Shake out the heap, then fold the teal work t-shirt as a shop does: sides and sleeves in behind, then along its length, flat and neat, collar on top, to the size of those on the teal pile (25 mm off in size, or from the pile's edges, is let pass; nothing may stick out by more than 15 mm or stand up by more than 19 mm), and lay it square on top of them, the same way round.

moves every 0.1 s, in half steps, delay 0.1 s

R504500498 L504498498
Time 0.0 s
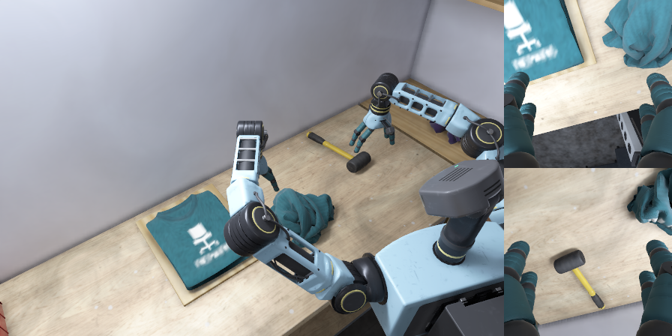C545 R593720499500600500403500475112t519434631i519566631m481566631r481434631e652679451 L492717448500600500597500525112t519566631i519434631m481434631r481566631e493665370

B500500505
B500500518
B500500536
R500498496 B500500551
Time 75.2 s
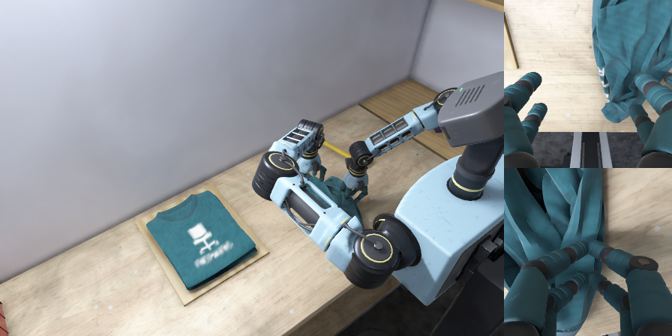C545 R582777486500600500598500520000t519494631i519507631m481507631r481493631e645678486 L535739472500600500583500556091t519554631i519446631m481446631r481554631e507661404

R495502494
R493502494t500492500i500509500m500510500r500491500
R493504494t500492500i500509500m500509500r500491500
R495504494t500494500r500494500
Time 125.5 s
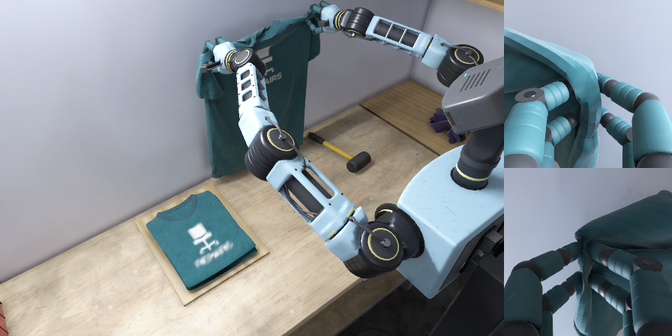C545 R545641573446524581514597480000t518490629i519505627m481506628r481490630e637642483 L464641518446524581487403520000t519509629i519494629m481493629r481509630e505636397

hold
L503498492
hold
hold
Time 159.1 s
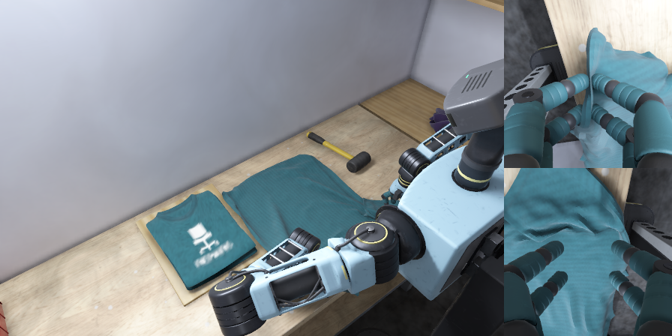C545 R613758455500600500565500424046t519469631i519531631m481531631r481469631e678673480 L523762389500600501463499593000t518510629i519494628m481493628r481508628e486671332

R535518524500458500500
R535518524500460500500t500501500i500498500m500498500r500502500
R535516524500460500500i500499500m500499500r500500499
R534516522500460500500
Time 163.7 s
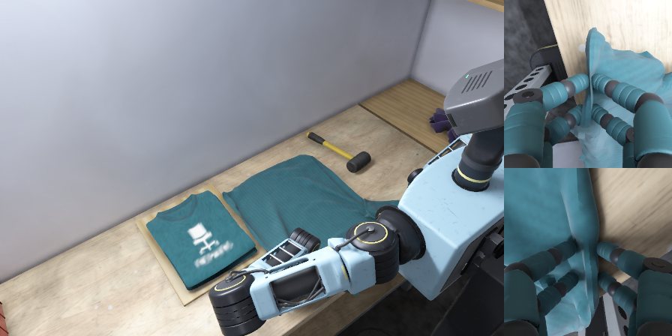C545 R627788462500600500599500484016t519482629i519514629m481515629r481483629e681680476 L523762389500600501463499593000t518510629i519494628m481493628r481508629e486671332

R504502498t500502500i500499500m500499500r500503500
Rt500499501i500502502m500502502r500499502
Ri500504502m500504502r500496502 Li500526483
Rt500499501m500503502
Rt500498501i500503501m500503501r500496502
Rt500498502i500504502m500503502r500496503
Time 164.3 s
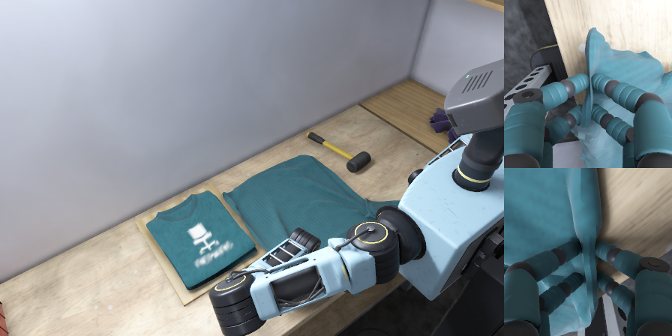C545 R628788462500600500599500484013t519485629i519514629m481515630r481487629e681680476 L523762389500600501463499593000t518510629i519494628m481493628r481508629e486671332

Rt500499501i500499500m500499500r500499501
R502504499t500503499i500493498m500492498r500505499
Rt500509497i500484494m500484494r500513495
Rt500511496i500482492m500481492r500516493
Ri500487494m500487494r500513495
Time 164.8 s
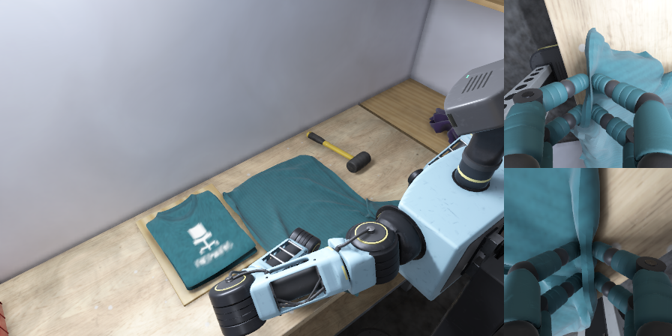C545 R628788462500600500599500484002t519489628i519507628m481508628r481491628e681680476 L523762389500600501463499593000t518510629i519494628m481493628r481508629e486671332

Rt500506498i500491496m500489495r500511496
R504502500t500509497i500486494m500485493r500515494
Rt500510496i500485493m500484492r500516492
Rt500517492i500476485m500474484r500525485
Rt500518490i500474483m500473482r500527483
R504504500m500473482
Rt500519490
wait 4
R504498500500502500500
R504490500500504500500 L503500501
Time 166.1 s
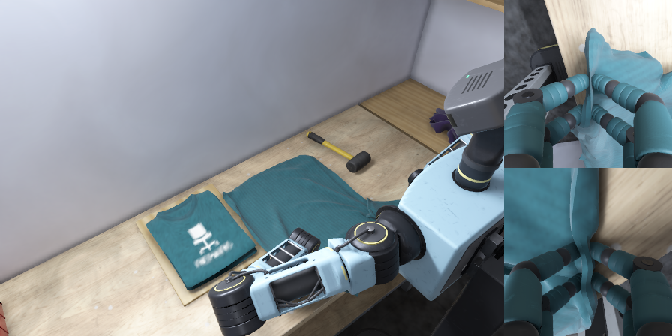C545 R628788462500600500599500484000t518490629i519506628m481508628r481492628e681680476 L523762389500600501463499593000t518510629i519494628m481493628r481508629e486671332

R506476499499508498500 L505498502
R506462499499512498500 L506498504
R505454497500516500500 L508498503
R508450498500520500500 L507500501497500499500
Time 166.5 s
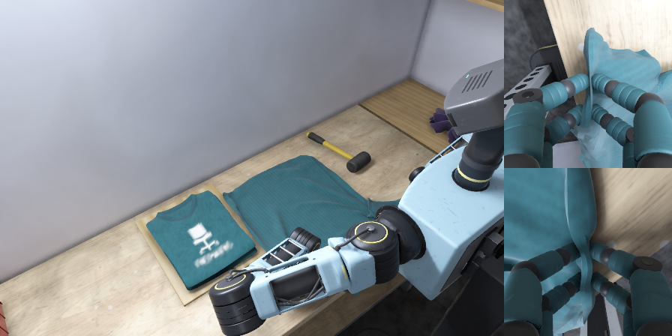C545 R628785462500600500598500480000t518490629i519506628m481507628r481492628e683679475 L524762390500600500463499593000t518510629i519494628m481493628r481508629e486671333

R510450498500524500500 L507500501
R512452501500532500500 L508500503
R513452500500536500500 L508500503500500500500
R516454501500538500500 L508500503
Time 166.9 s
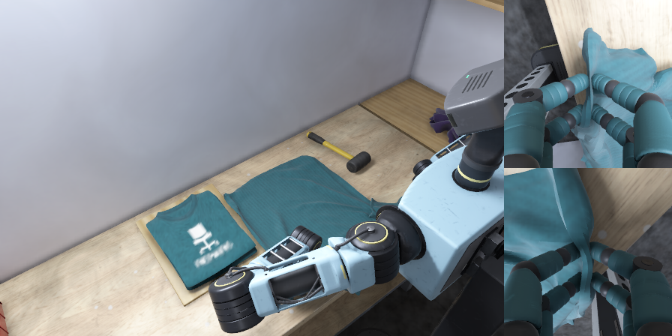C545 R630777462500600500594500467000t518490629i519506628m481507628r481492628e689675473 L525762390500600499463501593000t518510629i519494628m481493628r481508629e485671335

R519454502500538500500 L508498503
R520454504500538500500 L508498503
R522454505500538500500 L508498503
R522458505500538500500 L508500503
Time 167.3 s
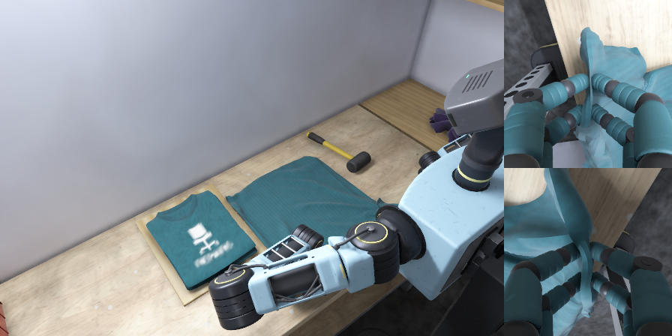C545 R632769463500600500585500447000t518490629i519506628m481507628r481493628e695671468 L526762391500600499463501593000t518510629i519494628m481493628r481508629e485672336

R519466502500530500500 L507500501
R514476502499522498500
R509486500
hold
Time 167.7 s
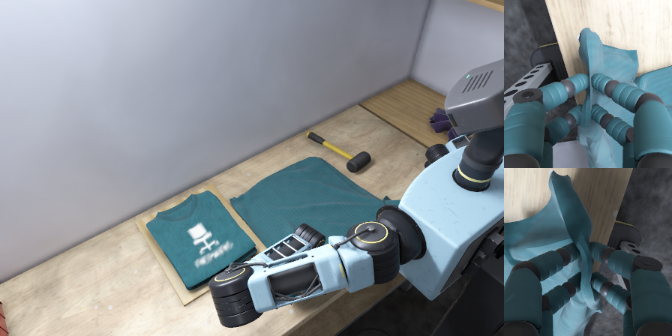C545 R635763464500600500573500432000t518490629i519506628m481507628r481493628e700668464 L527762391500600499463501593000t518510629i519494628m481493628r481508629e485672338

R502498499500502500500
hold
hold
hold
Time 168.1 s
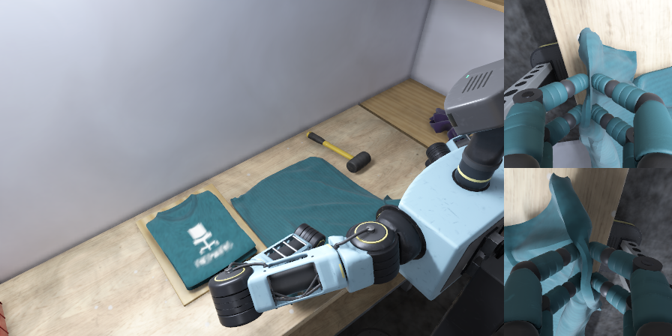C545 R636762464500600500572500430000t518490629i519506628m481507628r481493628e701667463 L527762392500600499463501593000t518510629i519494628m481493628r481508629e485672338

hold
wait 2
R504498498 L498500496
R507498501500502500500 L496500495500498500500
R511498504 L494498492
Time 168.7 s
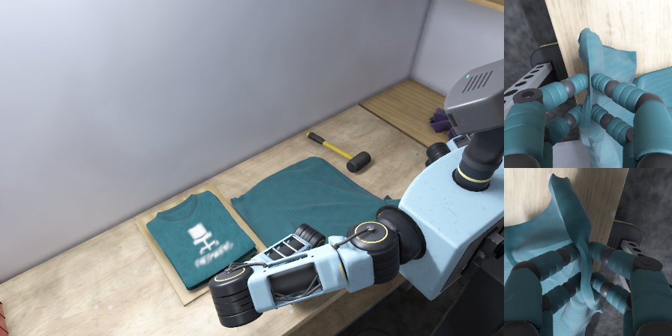C545 R636762464500600500572500430000t518490629i519506628m481507628r481493628e701667463 L527762391500600499463501593000t518510629i519494628m481493628r481508629e485672338

R511498506 L491498491
R511498506500502500500 L491498491501498502500
R511498506500504500500 L491500491501496502500
R511498506 L491500491
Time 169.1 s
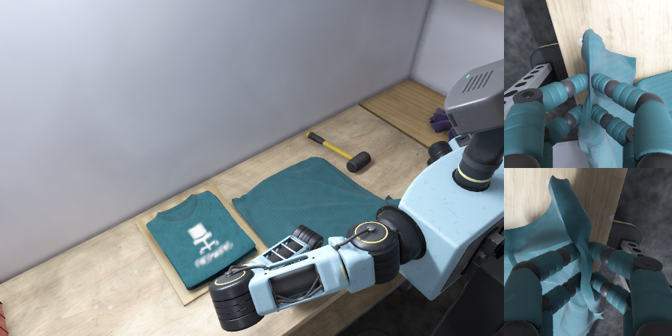C545 R638762465500600499571499430000t518490629i519506628m481507628r481493628e702667462 L525762390500600500462500592000t518510629i519494628m481493628r481508629e485672336

R513498505 L491500491
R513498505500502500500 L491500491500498500500
R511498504 L492500493
R508498503502502499500 L495498494
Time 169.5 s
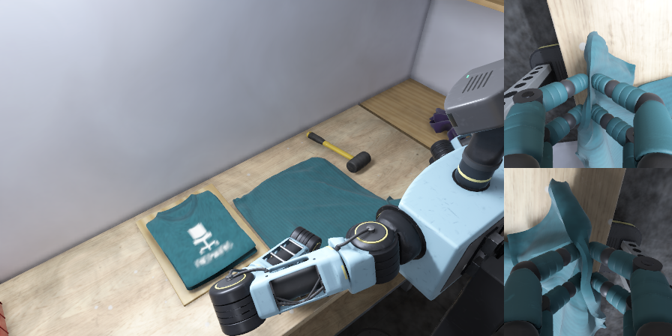C545 R640762467500600499570499428000t518490629i519506628m481508628r481493628e703666460 L524762389500600500460500592000t518510629i519494628m481493628r481508629e486671333

L496498495500498500500
R502498499
L501500497
hold
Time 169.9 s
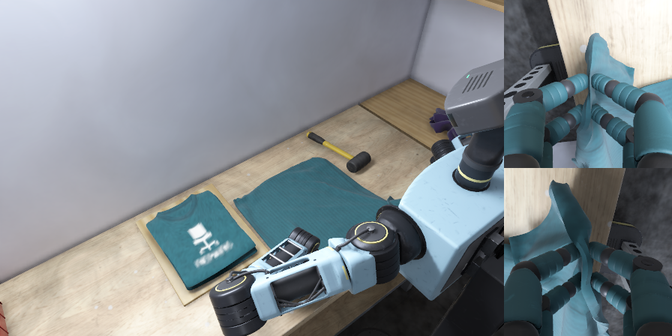C545 R640762467500600500569500428000t518490629i519506628m481508628r481493628e704666460 L523762389500600500459500591000t518510629i519494628m481493628r481508629e486671332

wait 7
R500494500501500502500 L498494501503500501500
R499488503 L497488503
R495476509503502503500 L493476508505500502500
R491466515504502505500 L489466514506500504500
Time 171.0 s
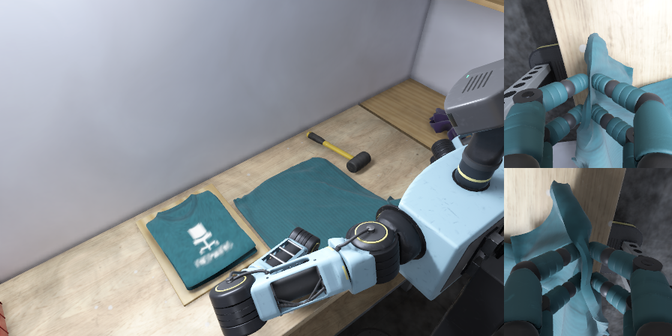C545 R640761467500600500569500428000t518490629i519506628m481508628r481493628e704665459 L523761389500600500459499591000t518510629i519494628m481493628r481508629e486671332

R486452522507502506500 L483452521507498506500
R483438530510502507500 L479438527510498507500
R477422537512502508500 L474430534510498507500
R476416539513502509500 L479446527509498505500
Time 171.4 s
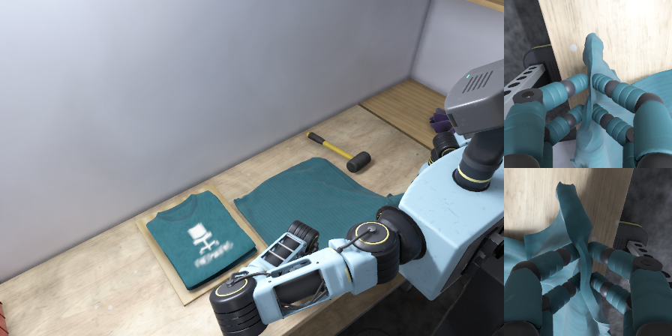C545 R638754471497600504569505427000t518490629i519506628m481508628r481493628e706664457 L520754393497600504459495591000t518510629i519494628m481493628r481508629e487668329

R481436531510502508500
hold
hold
hold
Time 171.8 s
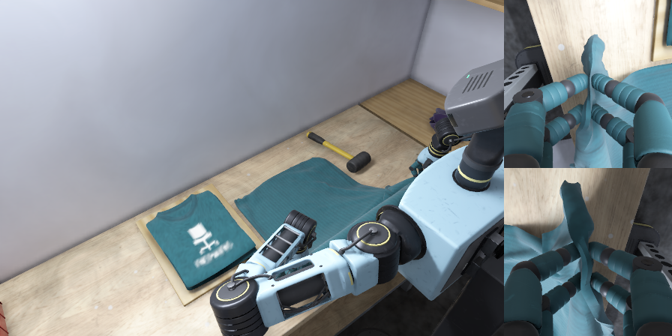C545 R634743477493599510567512427000t518490629i519506628m481507628r481493628e708662454 L518747396495600508459491591000t518510629i519494628m481493628r481508629e487667328

hold
hold
hold
hold
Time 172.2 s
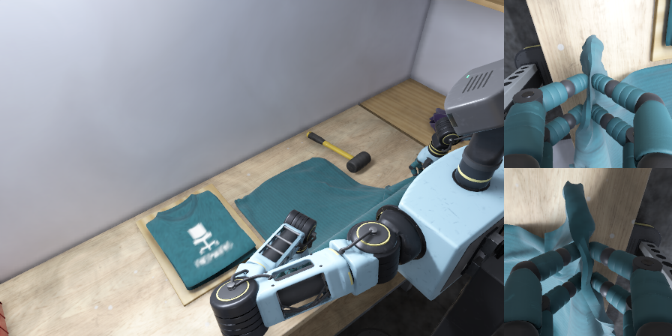C545 R634743477493599510567512427000t518490629i519506628m481507628r481493628e708662454 L518747396495600508458491590000t518510629i519494628m481493628r481508629e487667328

R498496501 L496496502
R496492506499500498500 L494492507
R490484516 L488482517498500501500
R484478527497502499500 L482474524
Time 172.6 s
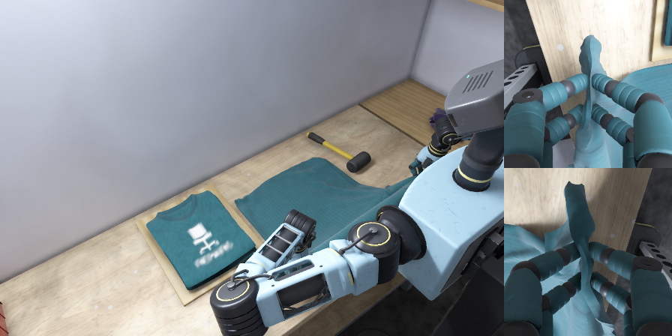C545 R634742477493599510567512427000t518490629i519506628m481507628r481493628e708662454 L517747397495600508458491590000t518510629i519494628m481493628r481508629e487667328

R474468538497502497500 L474464534497498499500
R469460547497502497500 L467456544e489486529
R462448557496502495500 L461444553497498499500e486480537
R459438563496502495500 L455432560497498499500
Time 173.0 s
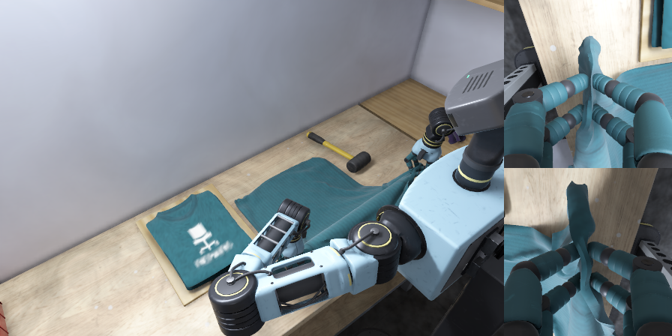C545 R630738483494600508567510426000t518490629i519506628m481507628r481493628e704663459 L513742402496600507458492590000t518510629i519494628m481493628r481508629e486666331

R457430564497502499500 L454424563497498497500
R458424561501502502500 L456420562497498499500
R460422558510502507500 L459418559506498504500
R462418552517502512500e482482517 L461414555515498509500e495488518
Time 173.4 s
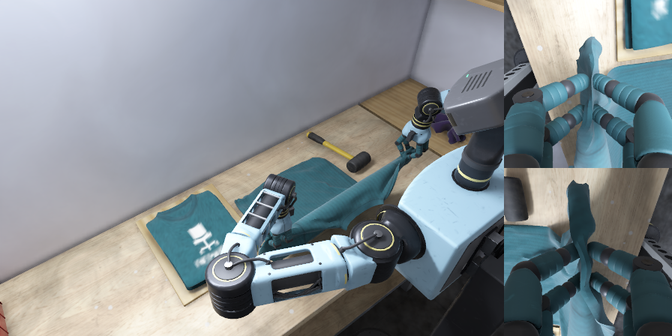C545 R623727494496600506566507425000t518490629i519506628m481507628r481493628e698663467 L506730413497600505457494590000t518510629i519494628m481493628r481508629e484662339

R465414549520504515500e493486508 L463412550522496514500e500476509
R469410547523504516500e493482508 L464410547523496516500e502480504
R470410545523504516500e491484509 L464408547525496515500e501474506
R468408545523504516500 L464406547525496515500e501478511
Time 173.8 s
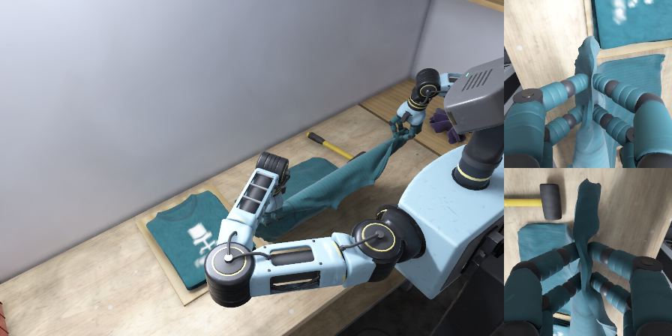C545 R617713503489598516564519426000t518490629i519506628m481507628r481493628e695660469 L499716423491599514456483588000t518510629i519494628m481493628r481508629e483658341

R470406545523504516500 L466404546525496515500e501476511
R470404545523504516500 L468404545523496516500e500476513
R471402542524502518500 L469402543525496515500e501476511
R473402541522504519500 L469402543525496515500
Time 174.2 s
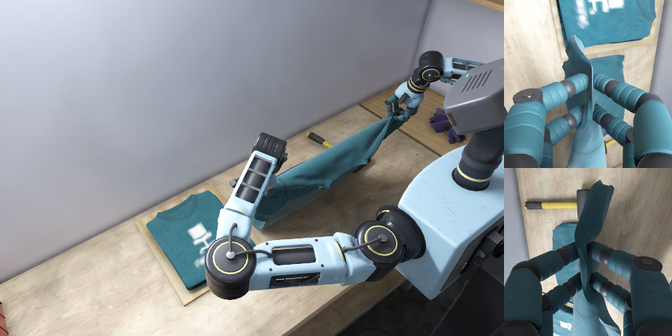C545 R612698512481594528560534428000t518489629i519506628m481507628r481493628e693657471 L493700431482595527456468584000t518510629i519494628m481493628r481508629e483655342

R473402541522504519500 L469400543525496515500
R473404541523504516500 L471402542525496515500
R471406542523504516500 L469402543525496515500
R471406542521502517500 L469404543525496515500
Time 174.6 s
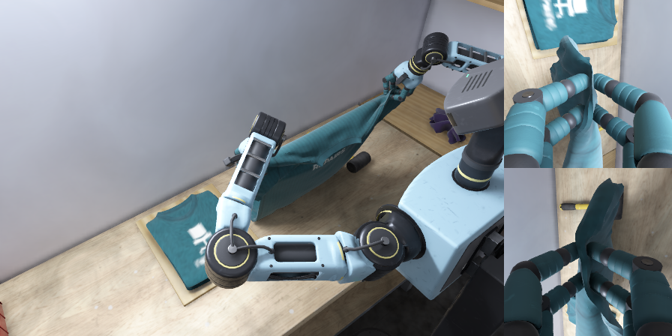C545 R607682519473588540555548432000t518489629i519506628m481507628r481493628e691654473 L488683439474588539457453578000t518510629i519494628m481493628r481508629e484651345

R471406542521502517500 L468404541524496513500
R473406541521502517500 L470402540524498513500
R472404539521504517500 L470402540524498513500
R474404538521504517500 L470402540525498515500e505472526
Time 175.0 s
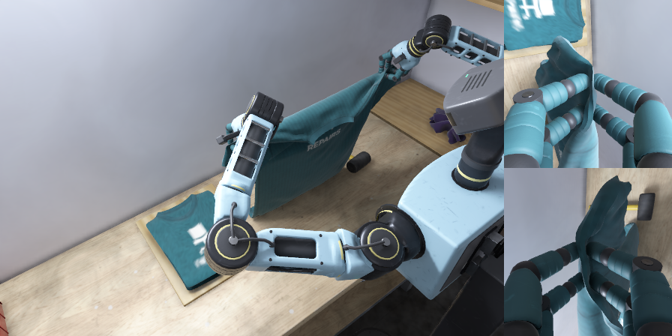C545 R601666527466580550549561437000t518489629i519506628m481507628r481493628e687651475 L483667447467580550460441570000t518510629i519494628m481493628r481508629e484647349

R474404538521504517500 L470402540525496515500e507470525
R474404538521504517500e469470510 L470400540525496515500
R474404538521502517500 L472402539524496513500
R474404538521502517500 L472402539524496513500
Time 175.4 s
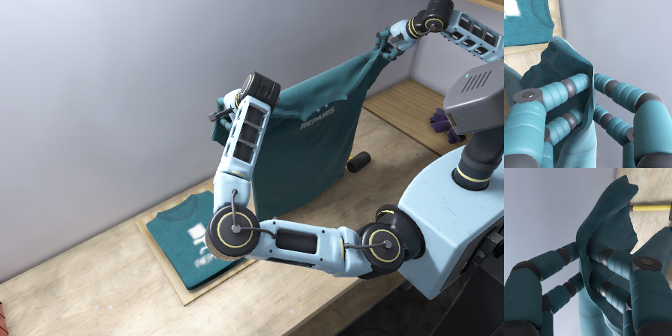C545 R597650534460570559542571444000t518489629i519506628m481507628r481493628e681648478 L478651455460570559464429560000t518510629i519494628m481493628r481508629e485642353

R476412535519502518500 L474410534523498512500
R479422532516504517500 L478418530521498512500
R485434525515502513500 L482432524518498510500
R488446517513502509500 L486446517515498509500
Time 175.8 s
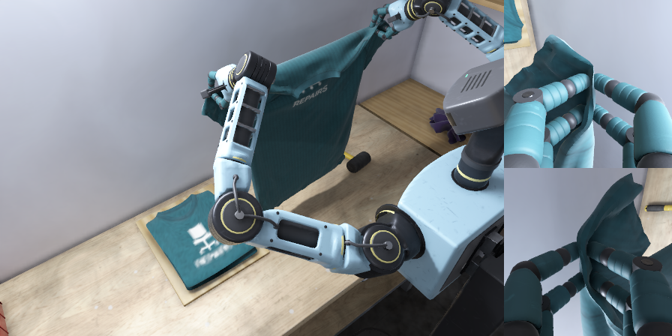C545 R592635541455560566534580451000t518489629i519505628m481507628r481493628e676643479 L473635462456560566468420551000t518510629i519494628m481493628r481508628e486638358

R492462512510502507500 L490460511
R494476507 L494474507507500506500
R499486503 L496484502
hold
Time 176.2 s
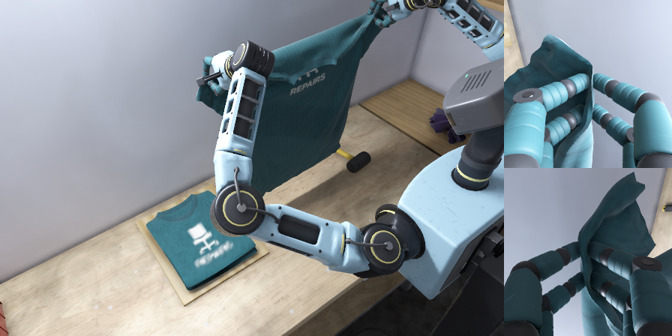C545 R590628544453554570530584455000t518489629i519505628m481507628r481493628e673641480 L471628465453554570470416545000t518510629i519494628m481493628r481508628e487637361

R501496497
L503498497502498499500
hold
hold
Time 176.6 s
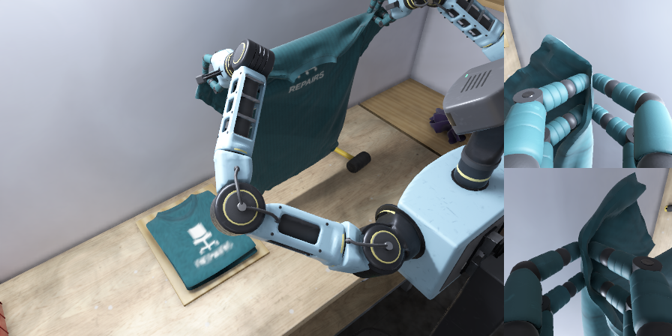C545 R590627545453554570530584455000t518489629i519505628m481507628r481493628e673641480 L471627465453553570471415544000t518510629i519494628m481493628r481508628e487637361

L501500497500500500500
R501490497 L499490498
R496456506 L494456505
R491418513 L489418514
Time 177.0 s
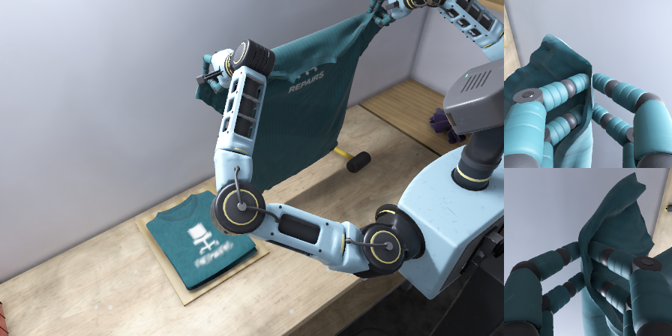C545 R590627545453554570530584455000t518489629i519505628m481507628r481493628e673641480 L471627465452553570470415544000t518510629i519494628m481493628r481508628e487636361

R484392523 L482392524
R484408518 L487408519
R506500489 L508500488
R532596455 L531596453e464548426
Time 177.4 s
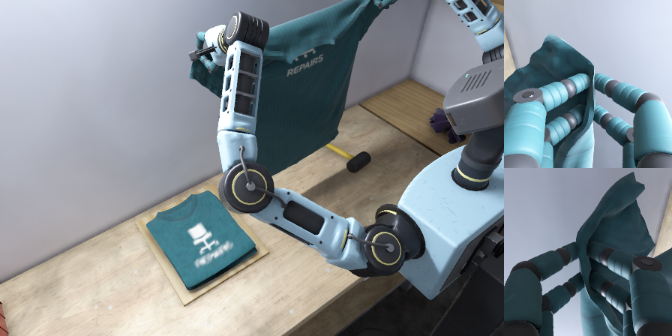C545 R588612548453554570530584455000t518489629i519505628m481507628r481493628e663633480 L468612469453554570470416545000t518510629i519494628m481493628r481508628e492629369

R538580448 L535582447
R524490465 L524492465
R494416507m500472482 L495416509
R468404545 L468402545
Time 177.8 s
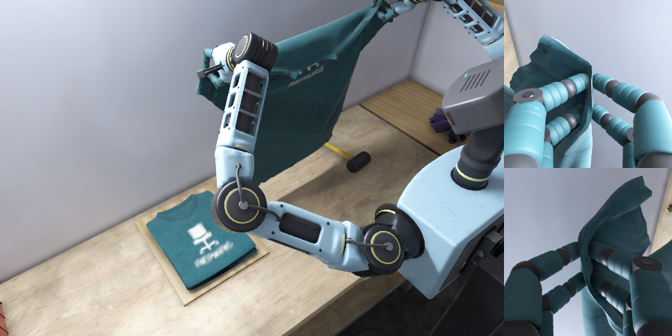C545 R591620542453553571529585456000t518489629i519505628m481507628r481493628e672639479 L472621463452552570471415544000t518510629i519494628m481493628r481508628e488634361

R476486533500500500500e465480501 L476484533
R505584491 L505584491
R531630457 L529630454
R533594452 L531592453
